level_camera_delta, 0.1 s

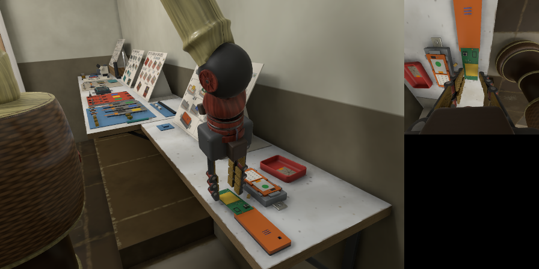R 33 317 483, 1 95 31, -88 15 -45, 40. Base. Camera 1112, -2 36 93, 100 6 0

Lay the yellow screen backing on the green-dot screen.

R500505500500500500500 B500500500
